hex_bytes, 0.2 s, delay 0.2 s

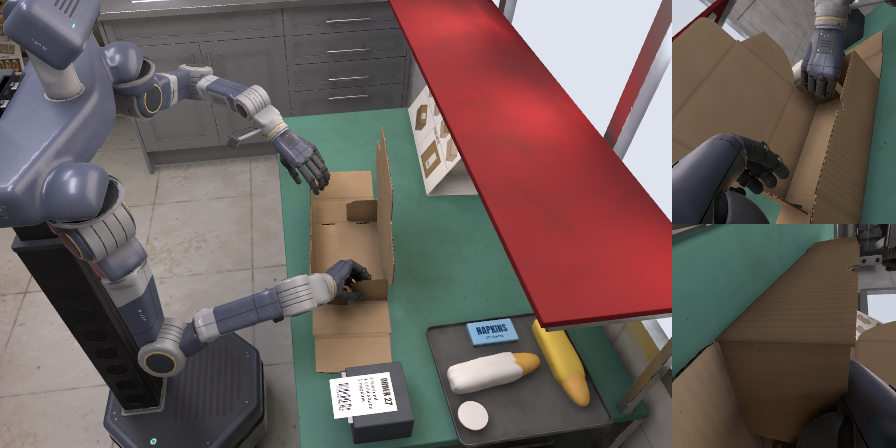R 39 957 709, 69 72 4, -5 0 100, 0, tips 9 40 124, 17 52 124, 2 51 125, -12 51 121, -28 50 109. L -84 861 980, 32 94 -8, -63 28 72, 67, tips 15 -6 125, 21 -88 125, 4 -88 125, -12 -89 122, -27 -87 110. Base. Camera 982, -1 72 70, 100 1 0

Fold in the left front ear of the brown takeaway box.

800800800800800800FFF80080080080080080080080080080080080080080080080881D8D483B86793B4AE800800800800800800800800800800800800800800800800800800
